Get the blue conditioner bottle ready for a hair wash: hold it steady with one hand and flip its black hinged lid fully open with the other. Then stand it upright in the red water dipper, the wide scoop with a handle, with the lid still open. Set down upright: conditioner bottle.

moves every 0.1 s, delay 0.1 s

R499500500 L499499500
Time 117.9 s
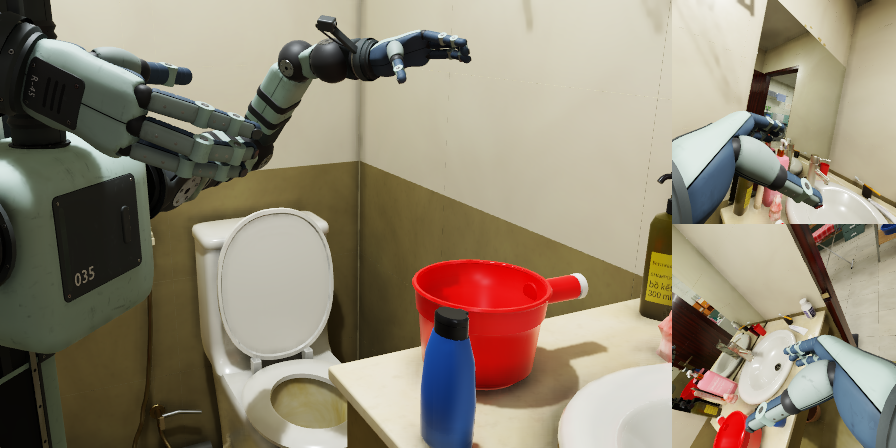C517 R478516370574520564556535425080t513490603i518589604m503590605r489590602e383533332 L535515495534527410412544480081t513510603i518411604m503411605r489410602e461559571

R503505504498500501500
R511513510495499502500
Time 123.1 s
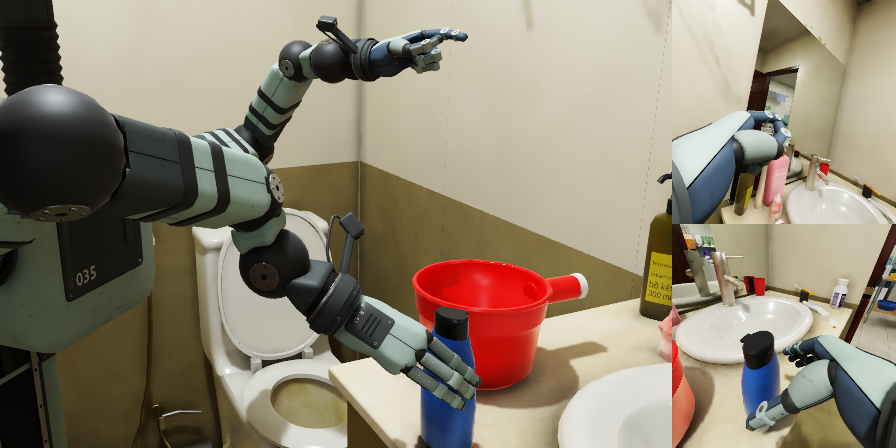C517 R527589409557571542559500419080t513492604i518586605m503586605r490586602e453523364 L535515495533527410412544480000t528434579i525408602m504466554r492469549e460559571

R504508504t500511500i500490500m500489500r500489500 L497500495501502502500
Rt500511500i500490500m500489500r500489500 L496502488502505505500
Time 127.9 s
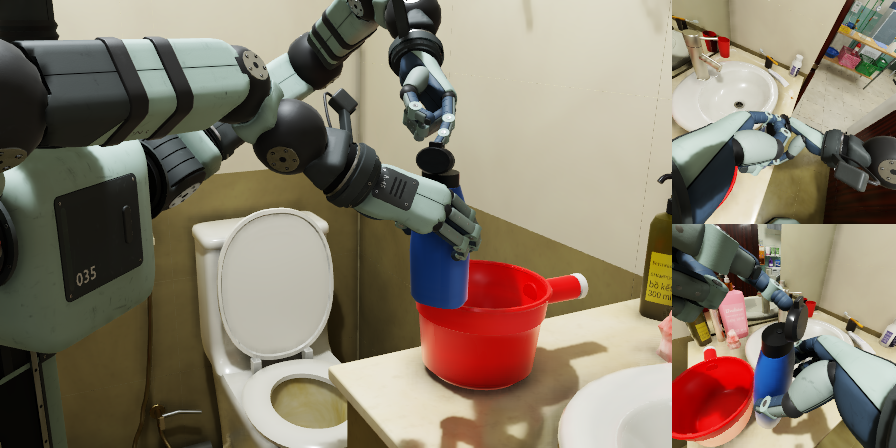C517 R528556423537570561586500448056t513506605i518574605m503575605r489568601e442513359 L517529430438551441422461549000t528434579i524408602m504466554r492469549e492516530

L492502488505500500500
L494504491504500500500
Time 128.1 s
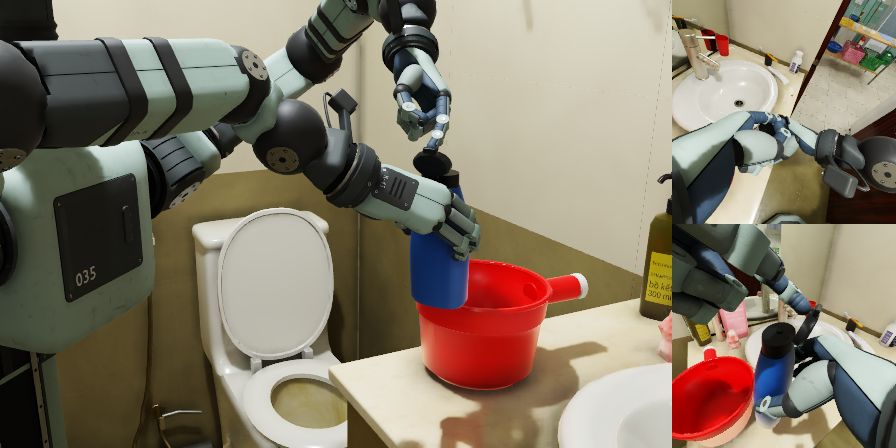C517 R528556423537570561586500448056t513506605i518574605m503575605r489568601e442513359 L515530427438554443422460547000t528434579i525408602m504466554r492469549e492514527

L494505493502500500500
L495504495501500500500
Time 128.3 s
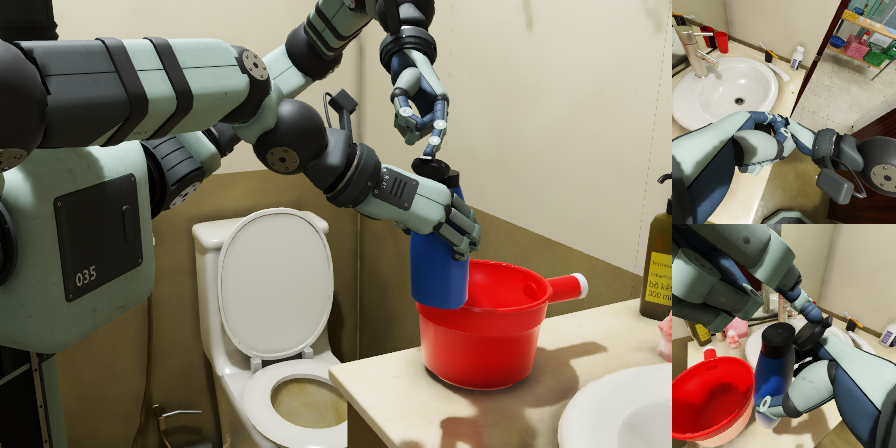C517 R528556423537570561586500448056t513506605i518574605m503575605r489568601e442513359 L514531425438555444422458546000t528434579i525408602m504466554r492469549e492512524

L497502497
hold
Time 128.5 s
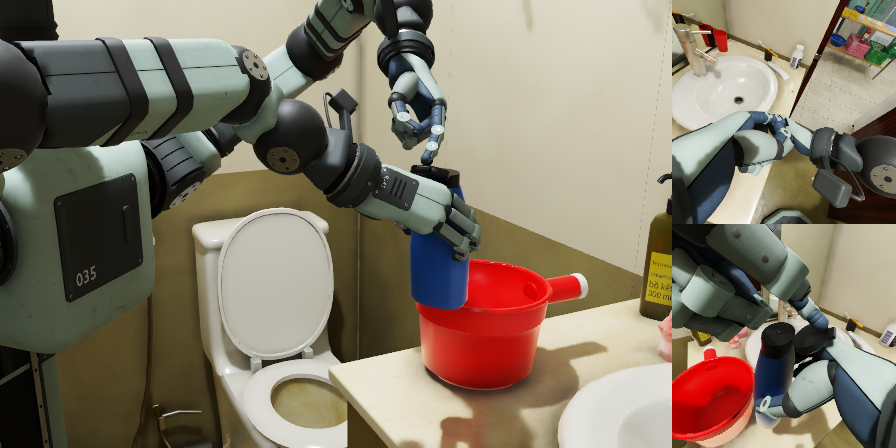C517 R528556423537570561586500448056t513506605i518574605m503575605r489568601e442513359 L513532424438556445422458546000t528434579i525408602m504466554r492469549e492512523

hold
hold
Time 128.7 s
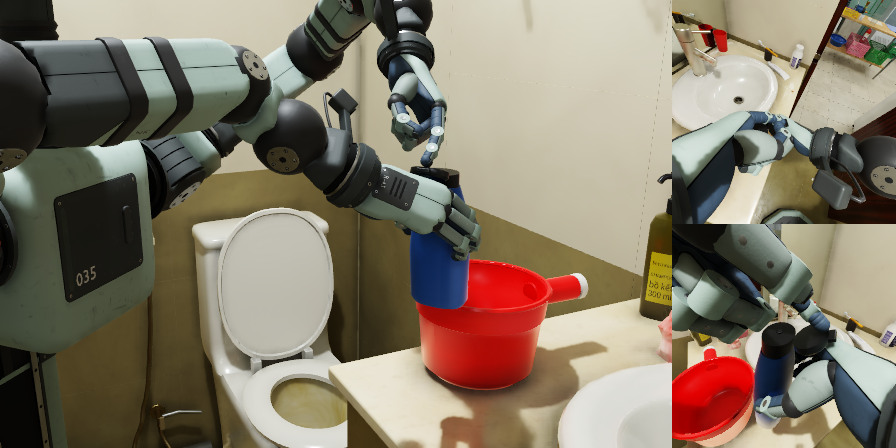C517 R528556423537570561586500448056t513506605i518574605m503575605r489568601e442513359 L513532424438556445422458546000t528434579i525408602m504466554r492469549e493512523

Rt501533493m501488498r501499501 L498491508
L498482517
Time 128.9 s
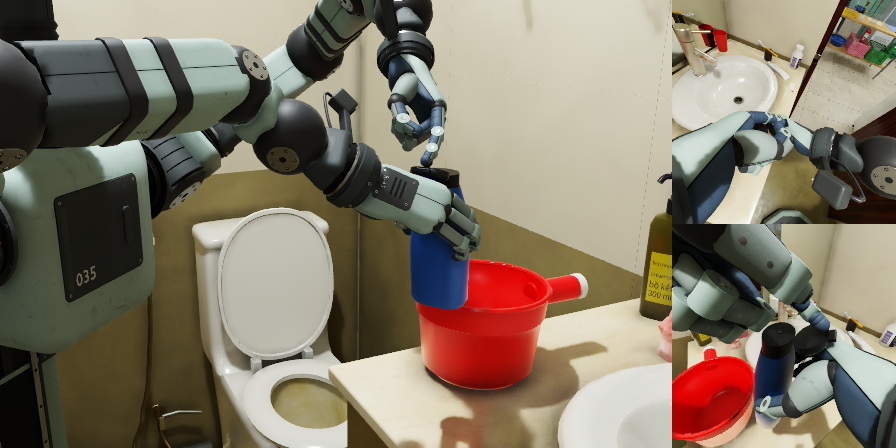C517 R528556423537570561586500448056t513506605i518574605m503575605r489568601e442513359 L513532425438556445422458546000t528434579i525408602m504466554r492469549e493512523

L499475526499499499500
R499498502e504504500 L499472532498498497500
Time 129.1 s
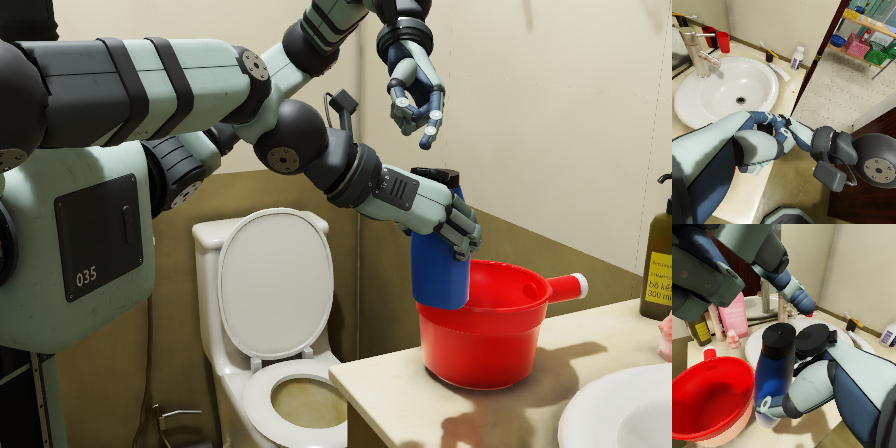C517 R528556423537570561586500448056t512506605i518574605m503575605r490568602e442513359 L513527429438556444421458546000t528434579i525408602m504466554r492469549e491511525

R504497510499497500500 L499474537498497496500
R511496520499493501500t503533494r500497500 L499477540498496495500
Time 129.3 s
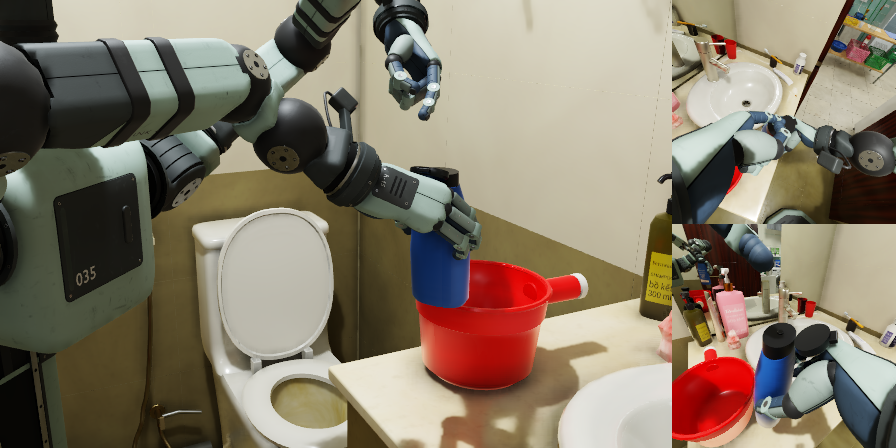C517 R528555424536570561586500449056t511506605i518574605m503575605r490568602e442514359 L514521437441556442419461545000t528434579i525408602m504466554r492469549e488510529

R517495530500490501500 L499479541497496495500
R521494536499488500500 L499479541497496495500
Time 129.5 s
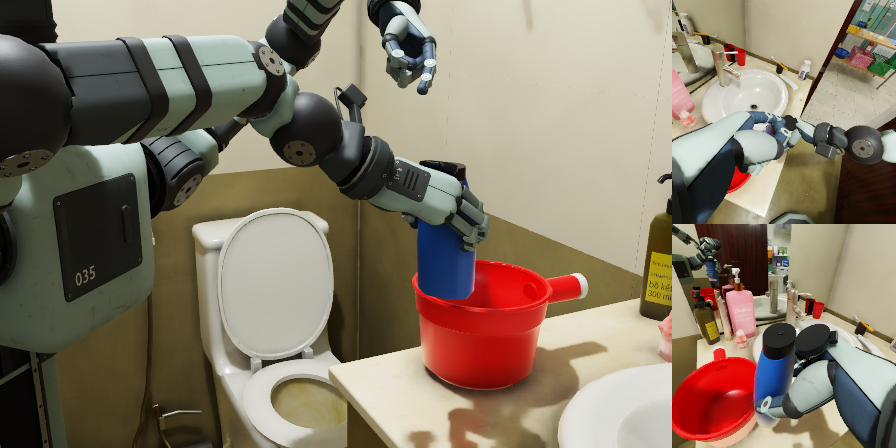C517 R531555429532571563589500455056t512506605i518574605m503575605r490568602e445514362 L514516446445557439416465543000t528434579i525408602m504466554r492469549e484509535

R522495539499487500500r500499500 L500479540497496495500
R522498538499486500500 L499480538497496495500
